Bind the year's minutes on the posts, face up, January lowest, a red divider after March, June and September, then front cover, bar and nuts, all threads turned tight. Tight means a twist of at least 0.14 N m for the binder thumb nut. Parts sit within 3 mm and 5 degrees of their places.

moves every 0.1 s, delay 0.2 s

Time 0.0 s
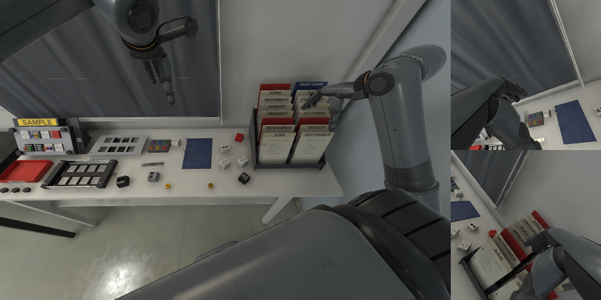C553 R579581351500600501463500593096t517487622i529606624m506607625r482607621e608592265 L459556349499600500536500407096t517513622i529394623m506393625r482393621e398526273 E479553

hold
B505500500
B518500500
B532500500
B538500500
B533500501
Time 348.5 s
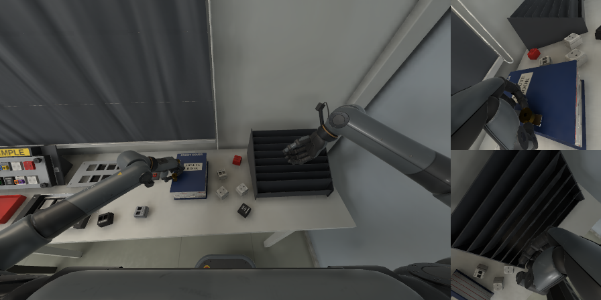C551 R562615343413550497550587502013t517532623i525562625m506561625r486562621e624565258 L441653339500600499429500429012t519475608i525438610m506456567r487460560e381584247 E500550

Lt499511500i501490499m500500505r500500505
Lt499504499m500500505r500500505
L500500499t499498499
Lm500500502
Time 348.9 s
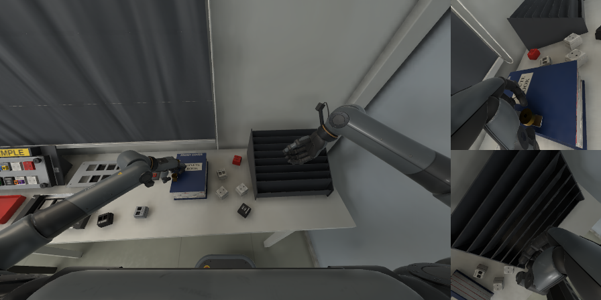C551 R562615343413550497550587502013t517532623i525562625m506561625r486562621e623565257 L441653339500600499429500429027t518485609i526426609m506457571r487460563e381584247 E500550

Lt500498500r500500501
hold
L500498500
L500494500
L499489500t500503500i500497500
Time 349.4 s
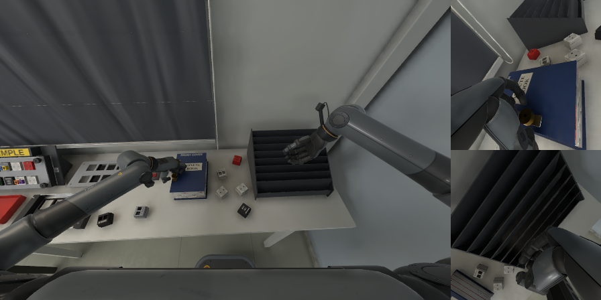C551 R562615343413550497550587502013t517532623i525562625m506561625r486562621e623565257 L441653338500600499429500429026t517483608i527425609m506457574r487460567e381584247 E500550

L496482500t500508507i501491508
L490476501i501492508
L479473502
L470474502t500502502
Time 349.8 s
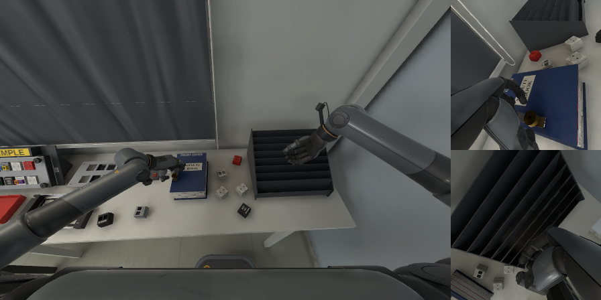C551 R562615343413550497550587502013t517532623i525562625m506561625r486562621e623565257 L440649339500600499429500429031t517486610i527421611m506457574r487460567e380581247 E500550

L463475502
L459476502
L461477503
L466480503
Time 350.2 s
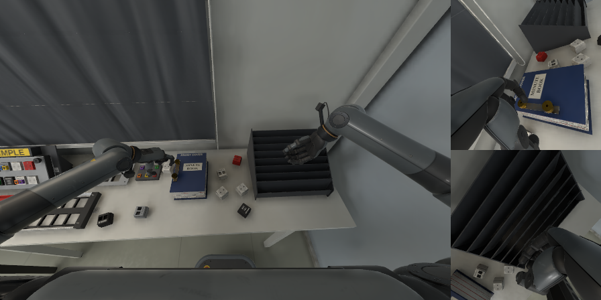C551 R562615343413550497550587502013t517532623i525562625m506561625r486562621e623565257 L428637340500600500429500429038t517491615i527416617m506457574r487460567e375570244 E500550

L476486502
L485491501
L493496501
L498499500
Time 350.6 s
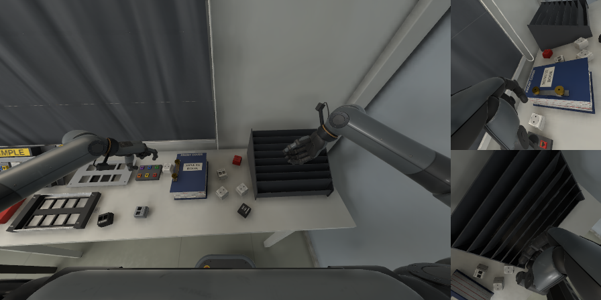C551 R562615343413550497550587502013t517532623i525562625m506561625r486562621e624565257 L414629341500600500429500429038t517491615i527416617m506457574r487460567e373561242 E500550

hold
hold
hold
L500500500
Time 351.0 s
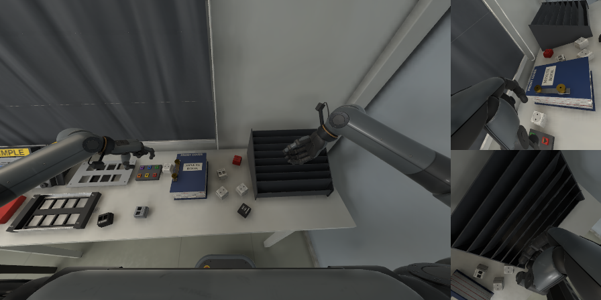C551 R562615343413550497550587502013t517532623i525562625m506561625r486562621e624565257 L412628341500600499429500429038t517491615i527416617m506457574r487460567e372560242 E500550

hold
hold
hold
hold
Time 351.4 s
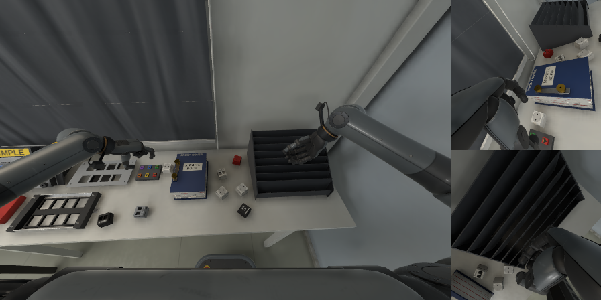C551 R562615343413550497550587502013t517532623i525562625m506561625r486562621e624565257 L412628341500600499429500429038t517491615i527416617m506457574r487460567e372560242 E500550

hold
hold
hold
hold
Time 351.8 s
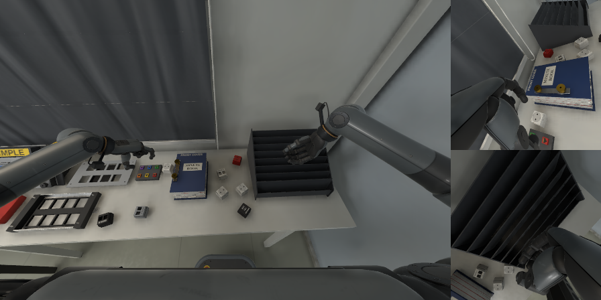C551 R562615343413550497550587502013t517532623i525562625m506561625r486562621e623565257 L412628341500600499429500429038t517491615i527416617m506457574r487460567e373560242 E500550

hold
hold
hold
hold
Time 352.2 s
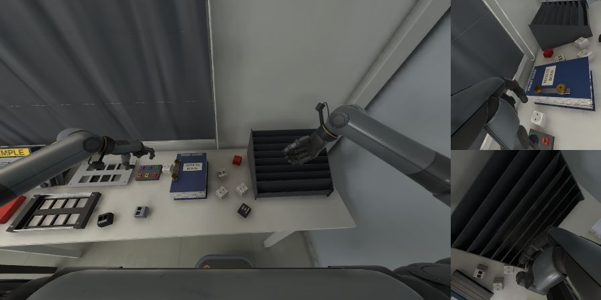C551 R562615343413550497550587502013t517532623i525562625m506561625r486562621e624565257 L412628341500600499429500429038t517491615i527416617m506457574r487460567e373560242 E500550

done
